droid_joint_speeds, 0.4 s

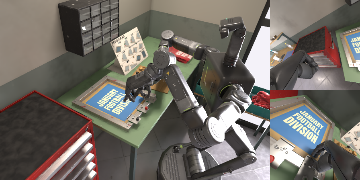R joints 98 43 -117 122 53 -78 118, 414 -174 55, -13 10 -99, 87 -47 -16, 13, tips 15 33 124, 24 61 125, 7 61 125, -10 41 63, -21 39 57. L joints 104 50 -62 99 75 -100 44, 502 255 401, 0 0 -100, -100 0 0, 0, tips 13 -48 121, 21 -45 123, 5 -51 125, -12 -51 122, -28 -88 110. Torso joints 285. Base. Camera 515 948 975, -1 -79 -61, -100 -2 5

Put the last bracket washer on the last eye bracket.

[0.11, 0.04, 0.07, 0.06, 0.14, -0.07, -0.06, 0.86, 0.000, 0.000, 0.000, 0.000, 0.000, 0.000, 0.000, 0.000, 0.000, 0.000, -0.001, 0.003, -0.001, 0.000, 0.003, 0.00, 0.00, 0.00, 0.00, 0.00, 0.00, 0.00, 0.99, 0.000, 0.000, 0.000, 0.000, 0.000, 0.000, 0.000, 0.000, 0.000, 0.000, 0.000, 0.000, 0.000, 0.000, 0.000, 0.000, 0.000, 0.000, 0.000]
